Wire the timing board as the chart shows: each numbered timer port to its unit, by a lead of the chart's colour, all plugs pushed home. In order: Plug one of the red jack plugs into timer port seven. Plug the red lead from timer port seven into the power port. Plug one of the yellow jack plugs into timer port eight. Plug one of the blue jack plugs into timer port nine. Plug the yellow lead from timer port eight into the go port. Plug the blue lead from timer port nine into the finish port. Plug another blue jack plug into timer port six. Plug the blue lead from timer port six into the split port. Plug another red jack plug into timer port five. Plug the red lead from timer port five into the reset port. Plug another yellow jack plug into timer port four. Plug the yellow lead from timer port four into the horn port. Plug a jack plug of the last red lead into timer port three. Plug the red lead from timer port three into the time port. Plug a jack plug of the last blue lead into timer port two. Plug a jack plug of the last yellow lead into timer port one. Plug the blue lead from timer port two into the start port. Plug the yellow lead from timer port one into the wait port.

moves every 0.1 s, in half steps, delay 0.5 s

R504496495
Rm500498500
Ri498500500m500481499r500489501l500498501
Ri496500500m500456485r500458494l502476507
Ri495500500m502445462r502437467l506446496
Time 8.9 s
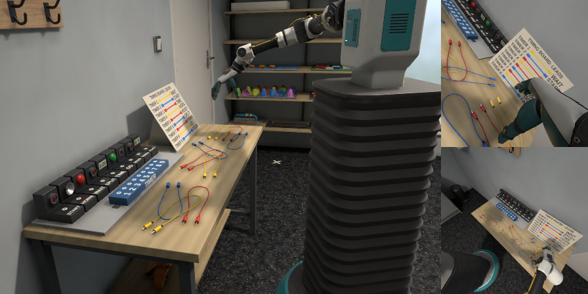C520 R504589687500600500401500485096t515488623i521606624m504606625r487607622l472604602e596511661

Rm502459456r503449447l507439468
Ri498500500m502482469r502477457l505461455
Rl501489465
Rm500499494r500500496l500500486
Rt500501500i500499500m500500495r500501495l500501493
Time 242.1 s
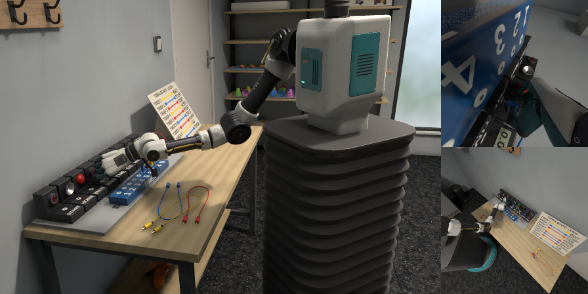C520 R384627542419542540458504409001t519535606i520557608m507545562r490544555l478543550e511588549

Rt502516491i501484488r500499500
R506502501t503519489i502481486
R508506501t504521487i504480485
R510510503
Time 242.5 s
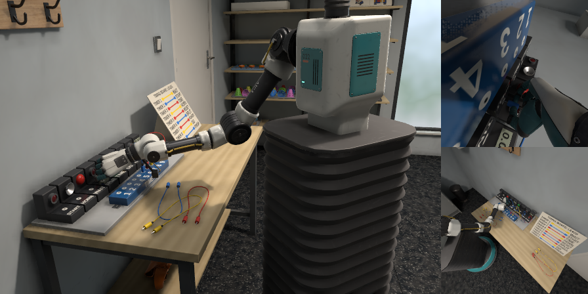C520 R385627542418542540458504409001t519535606i520557608m507545562r490544555l478542550e511588549

R511518504
R511522504
R512526503
R512530503
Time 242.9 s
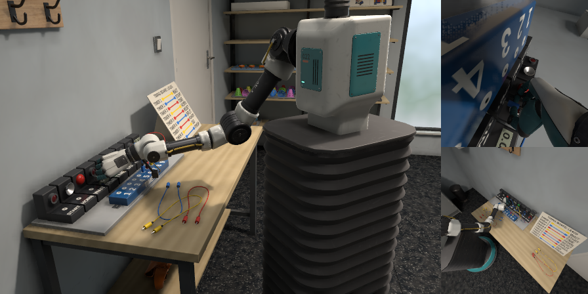C520 R385628542418542540458504409001t518535606i519557608m507545563r490543556l478542551e511588549

hold
hold
hold
R510514503500500497500
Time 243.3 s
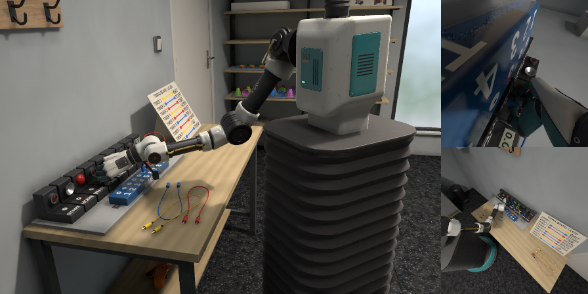C520 R385629543418541540458504409000t518536605i518557608m507545563r490543556l478542551e512588548

R507508502500500500500
R504504499
R503498498t503515492i504483489
Rt501506498i501494497
Rt499499500i500501500
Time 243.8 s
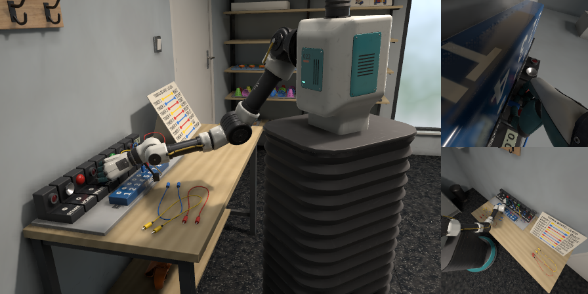C520 R385630543418541540458503409000t518536605i518557608m507545563r490543556l478542551e511588548

Rt499497500i499503500
Rt500495500i500505500
Rt500492500i499508499m500499505r500498504l500500503
R502494499t500495501m500498507r500499504l500499503
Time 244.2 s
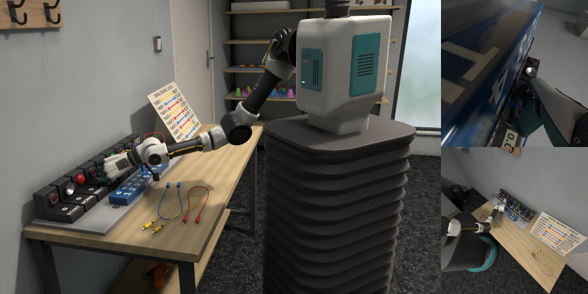C520 R385630543418541540458503409000t518536606i518557608m507545563r490543556l478542551e512589548

Ri500503499m500498507r500498507l501498506
Rm500500506l500499503
R508488497i500499500m500500505r500500504l500500503
R512478496r500500502l500500502
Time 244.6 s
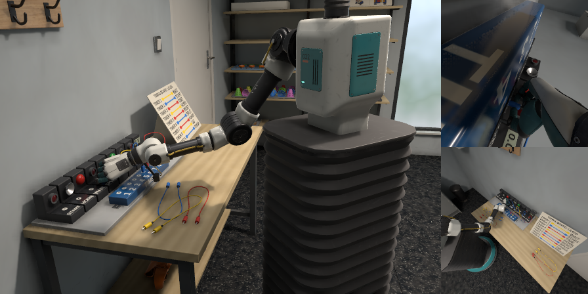C520 R385631543418541540458503409009t517530606i518563608m507545564r490542556l478542551e512589548

R520464493r500500502
R523454490
R521456489r500500502l500500501
R517464492
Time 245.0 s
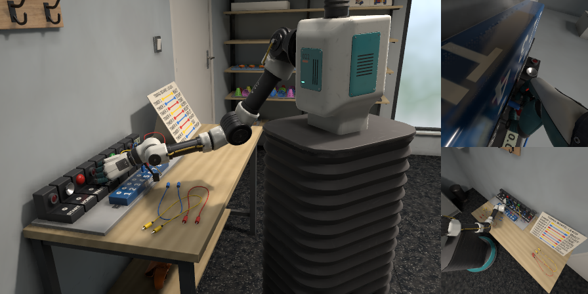C520 R385630543418541540458503409012t517528607i518566607m507543572r490540563l478540556e512589548

R509478495
Rl501499501
hold
hold
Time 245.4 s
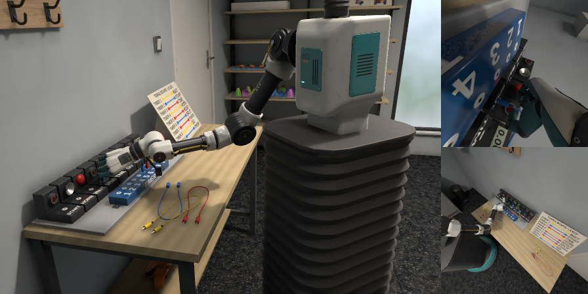C520 R389622541418541540458503409012t517528607i517566608m507543574r490540565l478540558e517590552

R504490499497502500500
R506486501496504498500
R507482502491506495500
R509482505484510492500
R512484509479514489500
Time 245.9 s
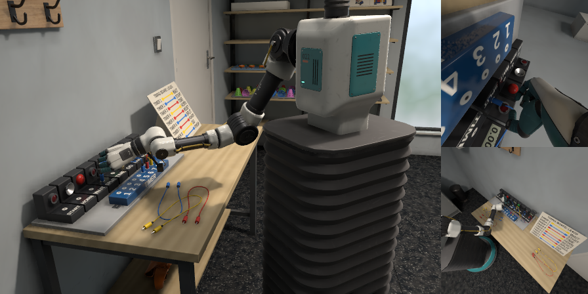C520 R390620540418541540458503409012t517528607i517566608m507543574r490540566l479539560e518591553

R513488510475516487500
R513490510473518485500
R514492512473520485500
R514492512473520485500
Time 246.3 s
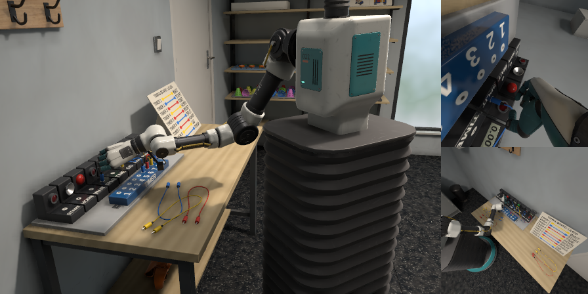C520 R391618541421545540455500411012t517528607i517566608m507543574r490540567l479539560e518590555

R514492512472518484500
R514494512472518484500
R514494512472520484500
R514494512472520484500
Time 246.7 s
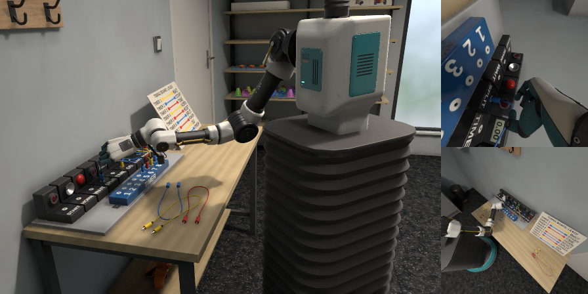C520 R394617543429559540445490417012t517528607i517566608m507543574r490540567l479539560e518589557

R514492512472518486500
R513492513472518486500
R513494513473518485500
R514494515472518484500
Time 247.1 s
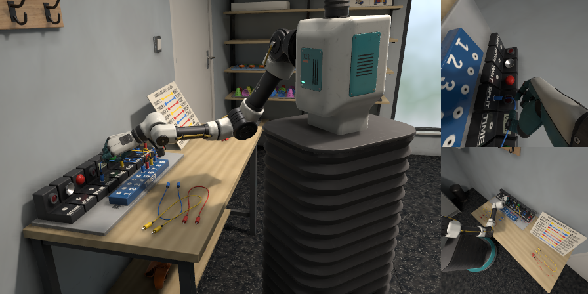C520 R397617545443574535432481429012t517528607i517566608m507543574r490540567l479539560e518588561

R515494513472518484500
R514494515473518485500
R514494515473520485500
R514496515472520484500
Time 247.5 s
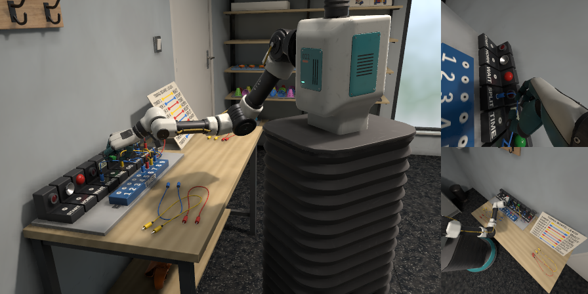C520 R400617548458588523419476446012t517528607i517566608m507543574r490540567l479539560e517584567

R514496512472518484500
R514496515471518485500
R514496515472518486500
R515496516473518485500
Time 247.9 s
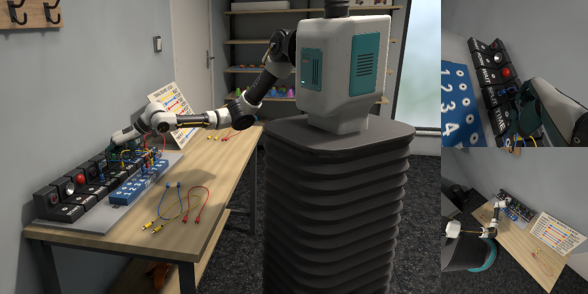C520 R403617551471595509410476463012t517528607i517566608m507543574r490540567l479539560e517581574

R515496513472518484500
R514496515472520484500
R514496515473518485500
R513496513476516488500
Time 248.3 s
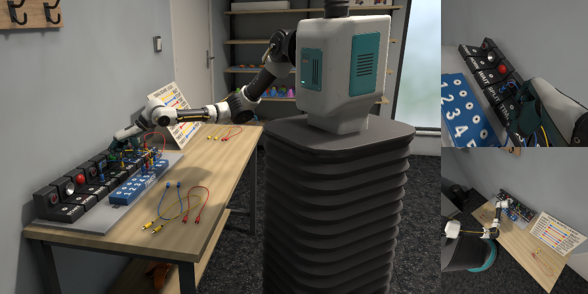C520 R406617554483598491404481481012t517528607i517566608m507543574r490540567l479539560e517576580

R513498510479514489500
R510498507485510491500
R506496505491506495500
hold
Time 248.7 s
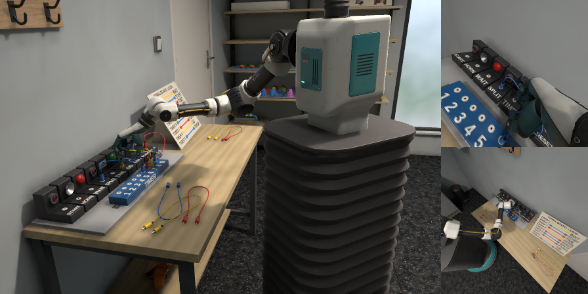C520 R409617556492596473400491498012t517528607i517566608m507543574r490540567l479539560e517570587

hold
hold
B498499497
B492495490
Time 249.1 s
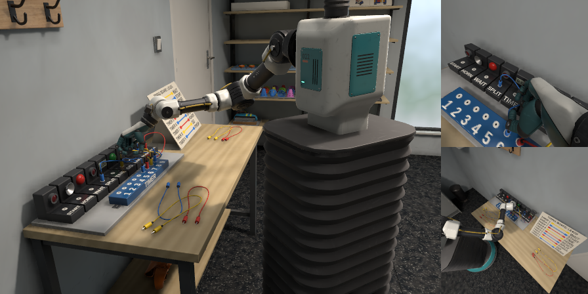C520 R411617558496592461400498507012t517528607i517566608m507543574r490540567l479539560e518567590

B484490480
B476485470
B470482462
B466479457
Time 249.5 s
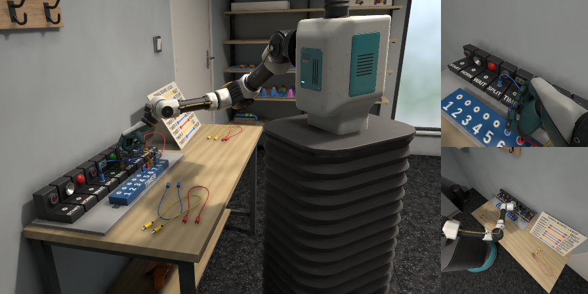C520 R412617558496591459400500509012t517528607i517566608m507543574r490540567l479539560e518566590

B465479456
B465479456
B468481460
B474485467
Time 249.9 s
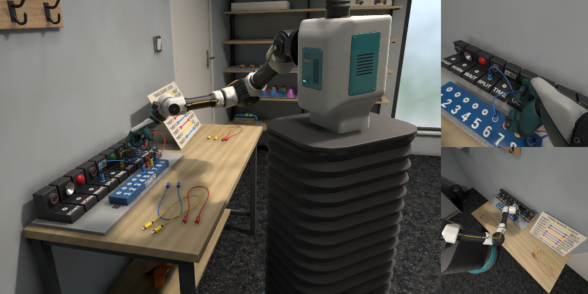C520 R419617573494591460401500514012t517528607i517566608m507543574r490540567l479539560e528566600

B482489476
B490494487
B496497494
B495494492
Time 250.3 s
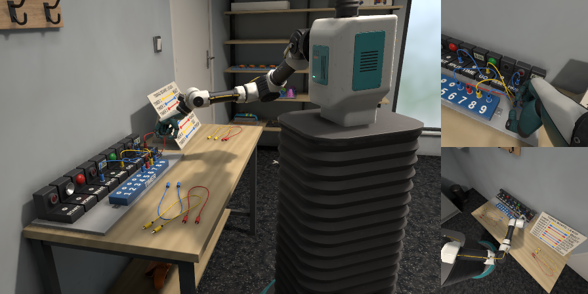C520 R441617608489591461404500527012t517528607i517566608m507543574r490540567l479539560e551566619

B490488483
B484482474
B479478466
B475475461
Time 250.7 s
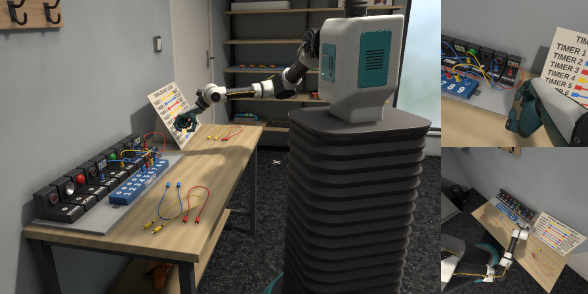C520 R456616626485591461406499534012t517528607i517566608m507543574r490540567l479539560e566567629

B473473459
B474473459
B476475461
B478477466
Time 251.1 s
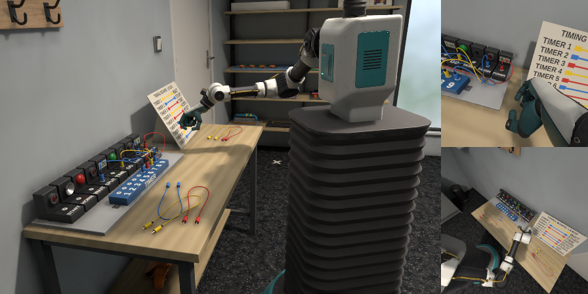C520 R466617641484591463408500540012t517528607i517566608m507543574r490540567l479539560e580566640

B482481472
B488487480
B494493489
hold
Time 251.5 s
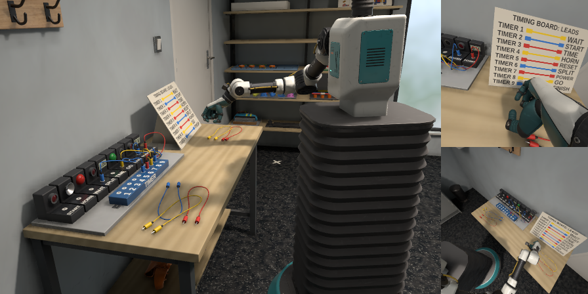C520 R491617670479591465414499550012t517528607i517566608m507543574r490540567l479539560e604566654

hold
hold
hold
hold
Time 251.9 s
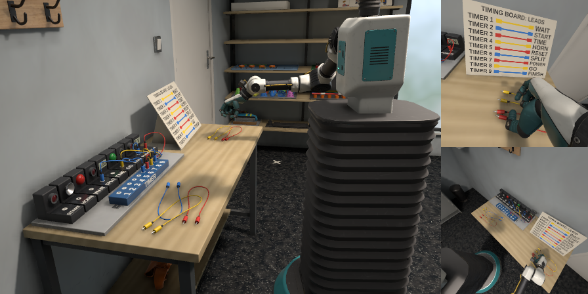C520 R509617686476591466418499557012t517528607i517566608m507543574r490540567l479539560e617566661

hold
hold
hold
R500506497
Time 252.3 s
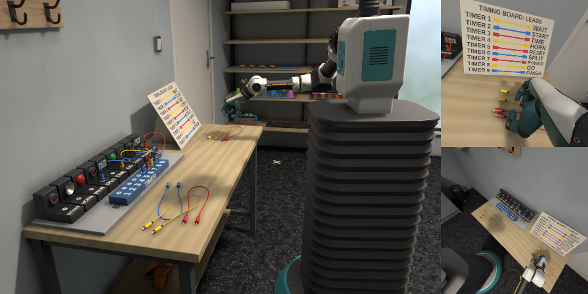C520 R508617685476591467418500557012t517528607i517566608m507543574r490540567l479539560e616566661

R503516498
R503530498
R504542499
R503544498
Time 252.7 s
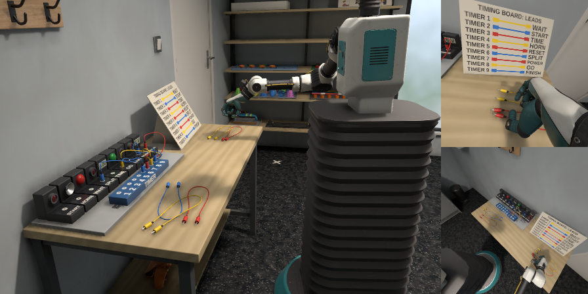C520 R508617686476591467418499557012t517528607i517566608m507543574r490540567l479539560e616566661

R503540498
R502528499
R502516499
R500506497500502500500
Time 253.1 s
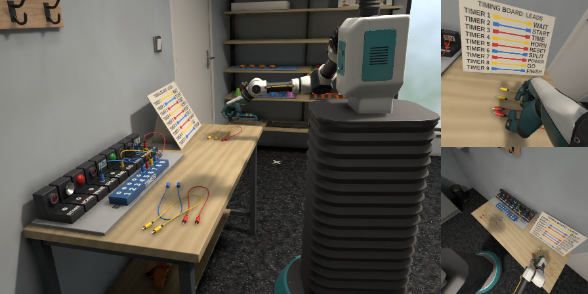C520 R509621686476591467418500557012t517528607i517566608m507543574r490540567l479539560e616569659

hold
hold
hold
R498504491
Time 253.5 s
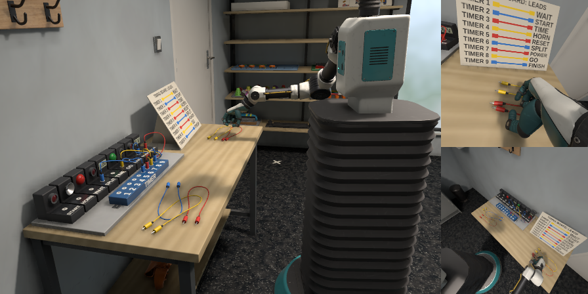C520 R509630686476591466418500557012t517528607i517566608m507543574r490540567l479539560e613574654

R495514486
R489528479
R485538474498498501500
R489542476
R491538482
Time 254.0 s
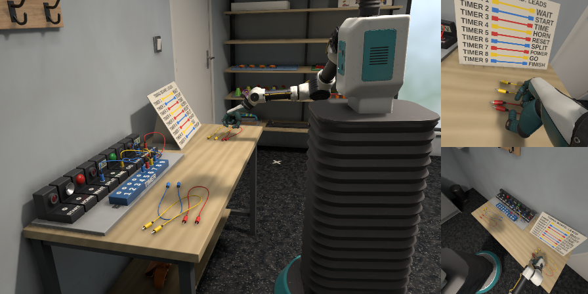C520 R509631686476591467418500558012t517528607i517566608m507543574r490540567l479539560e613575654

R495530491
R499522496
R502514499
R505512496
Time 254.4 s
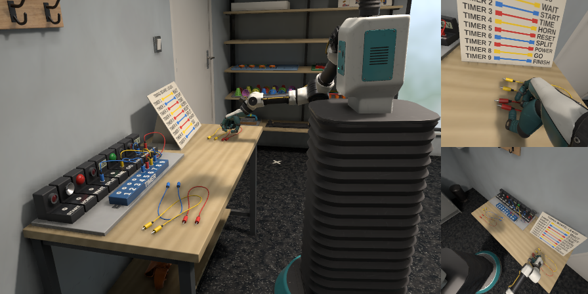C520 R506639682476591465418500557012t517528607i517566608m507543574r490540567l479539560e608580647

R504510495
Rt500505499i500497502
R504508495498500497500
hold
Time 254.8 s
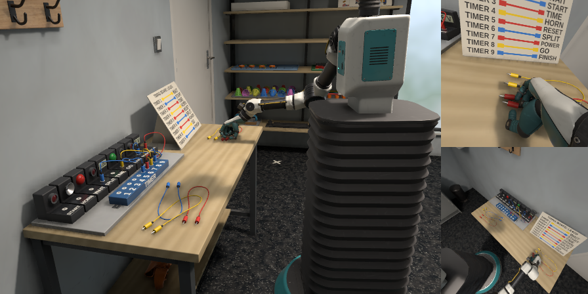C520 R505644680476591466418499557011t517528607i518565607m507543574r490540567l479539560e606582645

R501504494t500502500i500497501
Ri500496501
Rt500502501
Rt500503500
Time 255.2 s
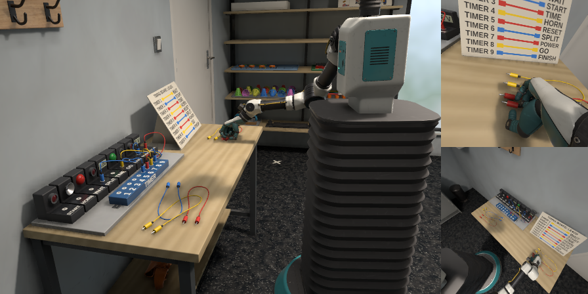C520 R505645681475591466418499557008t517530606i518562605m507543574r490540567l479539560e605582645

Rt500502499i500498499r500500499l500500499
Rt501505497i501494497m500500497r500500497l500500498
Rt501507496i502492496l500500497
Rm500500497r500500497
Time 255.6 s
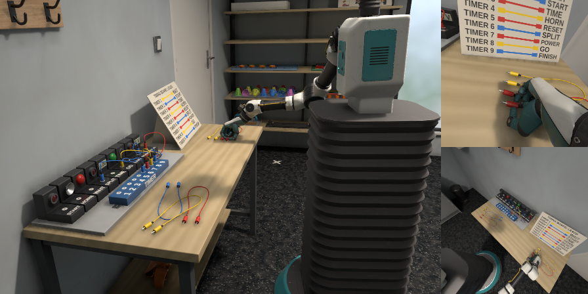C520 R505646681476591465418500557003t517533606i518559608m507543574r490540567l479539560e605582644

Rm500500497r500500497l501501497
Rm500500497
Rt501507497m500500497r500500497l501501498
Rm500500497r499500497l500500498
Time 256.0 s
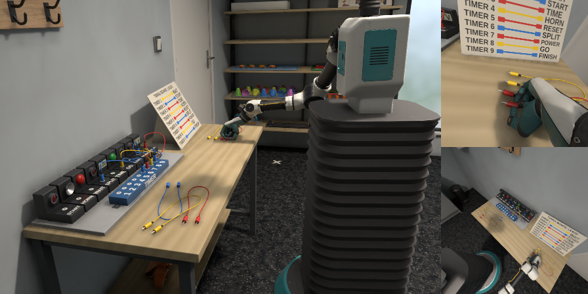C520 R505646681476591465418500557001t517534606i518558607m507543573r490540565l479539559e605582644

R502498496t501509496i501491496m500500497l500500498
R502486496t501515491i502486492m500500497r500501498
R502472496t502519489i503483490m500501498r500501498l500501498
R503448500504500499500i503483489m500501498
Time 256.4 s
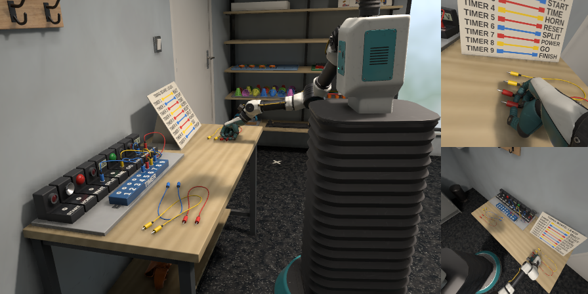C520 R505646681476591465418500557001t518535606i519557607m507543569r491540561l479540555e605582644

R506430505509498495500r500501498
R513418510515494493500m500501499l500501499
R517412515521492491500m500501499r500501499
R520412520526490488500
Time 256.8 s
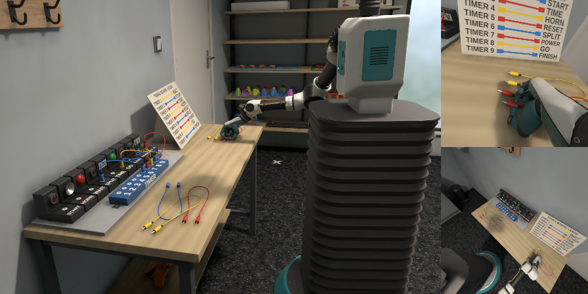C520 R505645680476591465418500557000t518535606i519557607m507543565r490540559l479540553e605582645

R521418521529488488500
R521428521529488488500r499501499
R519440518524490489500
R513456513518494491500
